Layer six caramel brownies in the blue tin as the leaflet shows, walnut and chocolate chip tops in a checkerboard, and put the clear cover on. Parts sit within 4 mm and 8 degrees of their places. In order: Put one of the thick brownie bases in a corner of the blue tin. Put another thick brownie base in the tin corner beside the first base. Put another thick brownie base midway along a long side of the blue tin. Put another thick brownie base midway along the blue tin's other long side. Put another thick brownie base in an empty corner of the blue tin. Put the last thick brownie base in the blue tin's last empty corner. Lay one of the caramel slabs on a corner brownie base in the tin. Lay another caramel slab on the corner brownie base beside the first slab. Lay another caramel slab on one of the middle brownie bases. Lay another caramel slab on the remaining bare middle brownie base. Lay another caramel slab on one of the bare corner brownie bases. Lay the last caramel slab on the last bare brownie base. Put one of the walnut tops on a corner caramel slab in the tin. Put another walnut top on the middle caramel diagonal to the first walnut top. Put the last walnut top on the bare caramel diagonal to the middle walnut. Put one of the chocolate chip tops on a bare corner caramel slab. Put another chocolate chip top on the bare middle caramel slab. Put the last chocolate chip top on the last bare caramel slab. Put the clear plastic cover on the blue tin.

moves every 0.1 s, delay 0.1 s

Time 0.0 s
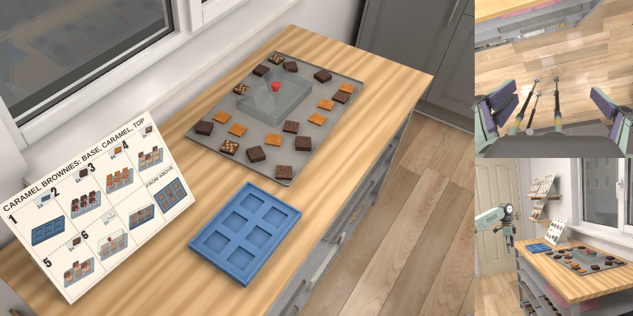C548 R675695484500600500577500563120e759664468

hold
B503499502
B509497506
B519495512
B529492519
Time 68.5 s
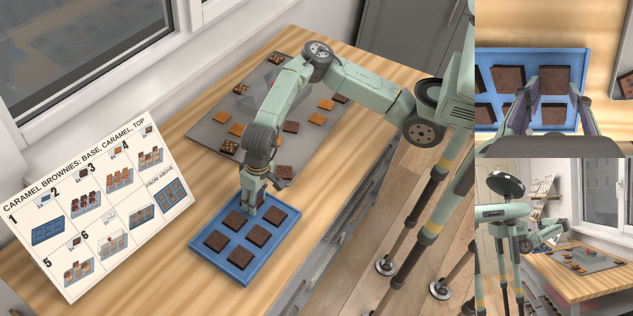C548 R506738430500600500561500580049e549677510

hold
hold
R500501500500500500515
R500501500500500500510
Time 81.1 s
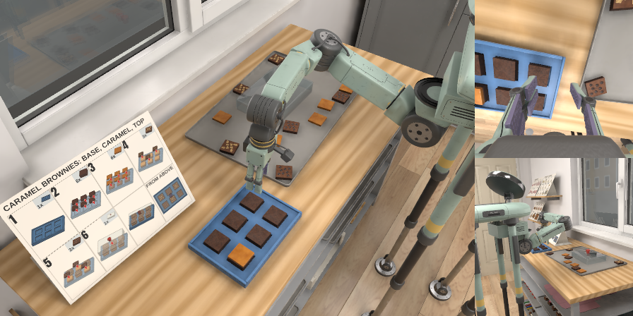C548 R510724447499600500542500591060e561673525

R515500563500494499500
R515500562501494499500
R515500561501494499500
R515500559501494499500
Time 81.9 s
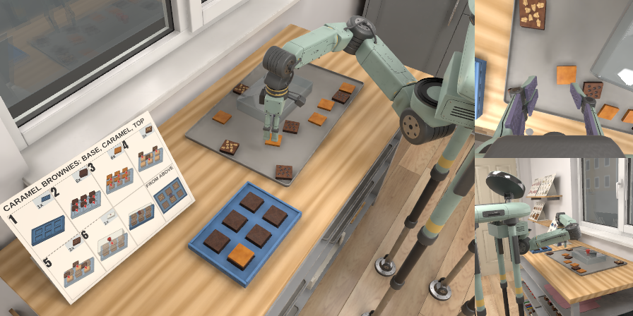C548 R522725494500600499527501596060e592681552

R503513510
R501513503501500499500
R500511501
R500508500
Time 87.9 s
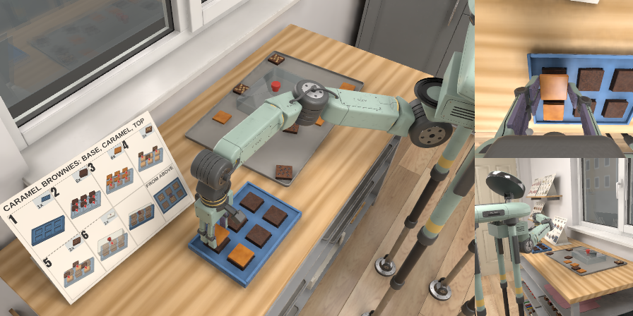C548 R479730400500600500560500580049e539679467

R500508500
R499511500
R500511500
R500510500500501500500
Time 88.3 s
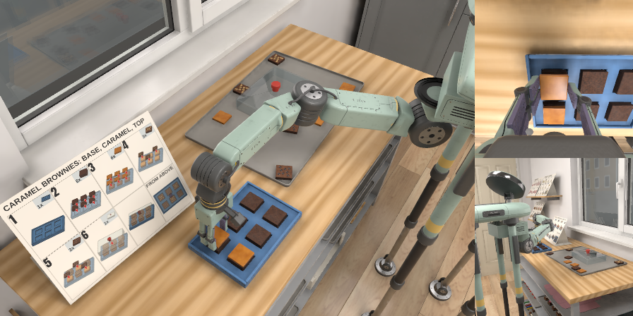C548 R479734400500600500560500580049e539681468

R500508500
R500505500
hold
hold
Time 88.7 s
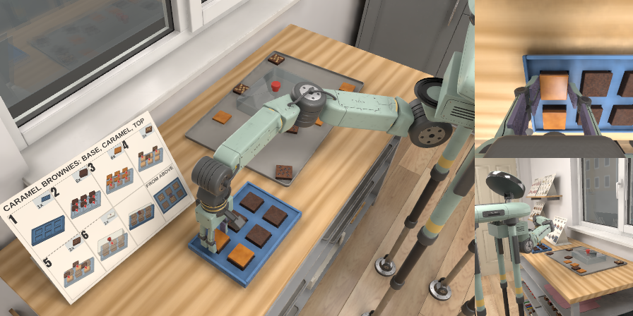C548 R479736400500600500561500579049e539682469

R500502500500500499514
R500502500500500500510
R500501500
hold
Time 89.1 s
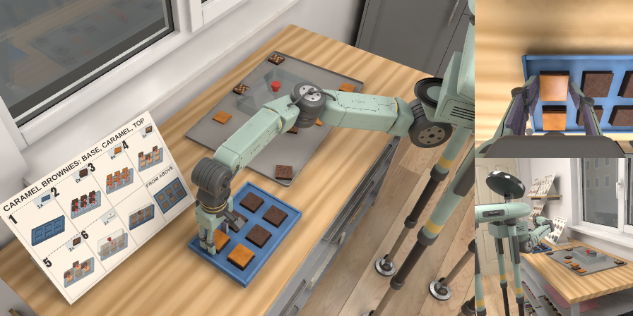C548 R479736400500600500561500579060e539682469

hold
hold
R500496500
R500492500
R500487500
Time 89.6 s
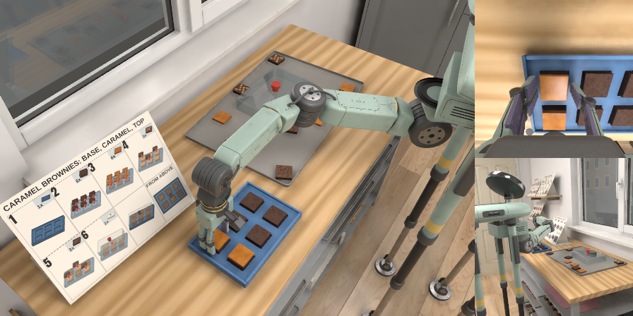C548 R479734400500600500561500579060e539682469

R501484502
R505482507
R510482514
R517485526
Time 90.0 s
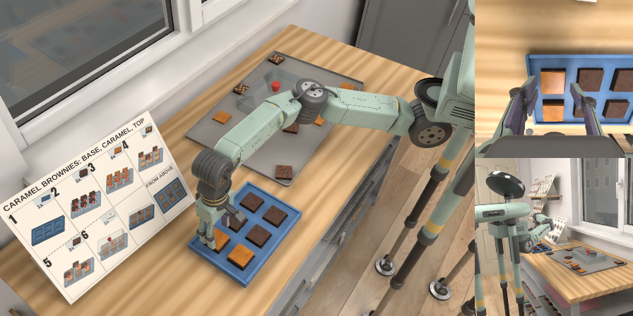C548 R481728402500600500561501579060e540678472

R524489537500499499500
R530494547
R535498553500499499500
R538501557
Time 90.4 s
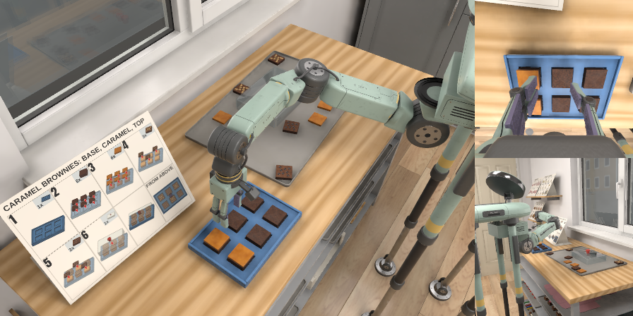C548 R491724418499600500560501580060e545674496

R539500557501499499500e528492562
R538500555e532493557
R538500557
R537500556500499498500
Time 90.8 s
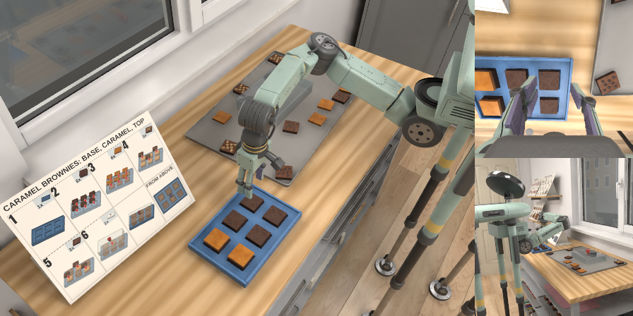C548 R508724442499600500559501580060e558671521

R538500558
R538500557
R538500556500499499500
R537501556
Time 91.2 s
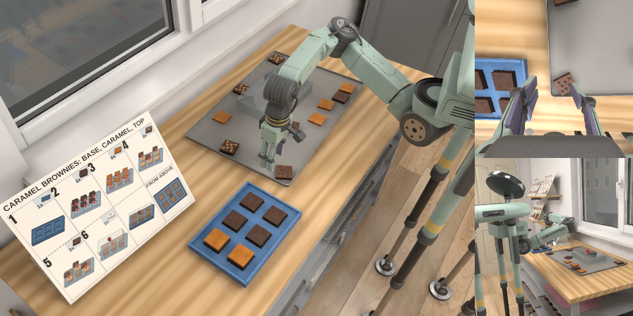C548 R523724465499600500559501581060e578673541

R538501557501499499500
R537500556501499498500
R537500556
R537500556500499499500e571501518
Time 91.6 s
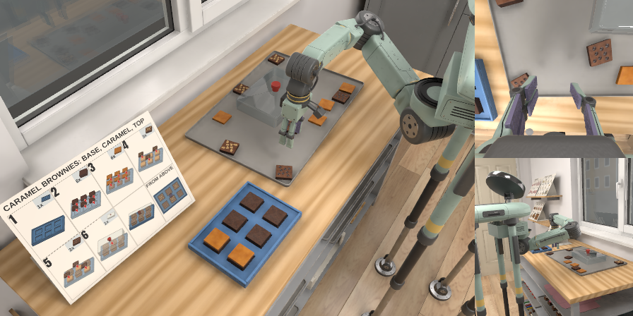C548 R539724489499600500557500582060e604679555

R538500556e576498512
R536499553e571498505
R534501551500499499500e565497498
R528503542e552500496
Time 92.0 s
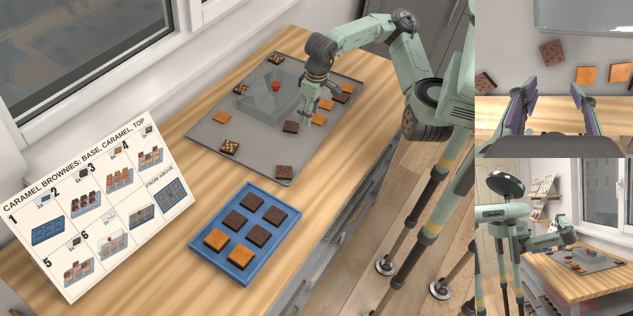C548 R555724511499600500556501583060e635678558

R522506532e536506496
R512510518e519510499
R505513509
R501513503
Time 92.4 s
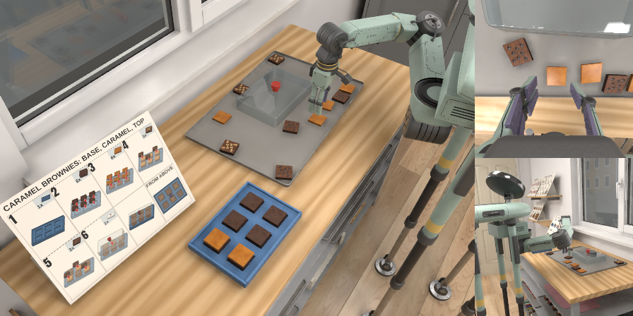C548 R563727523500600499556501583060e646682557

R500511501
R500507500
R500504500
R500502500
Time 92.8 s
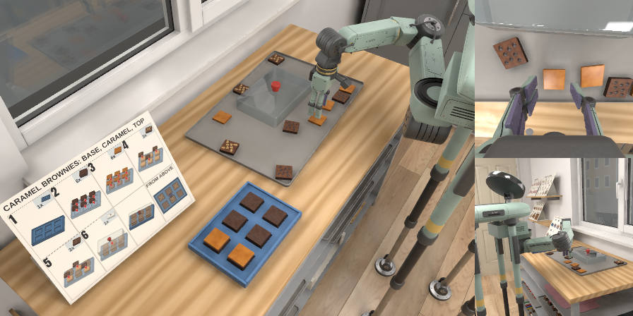C548 R563731523500600500556500583060e646684557

hold
hold
R501507500501500500500
R502513499
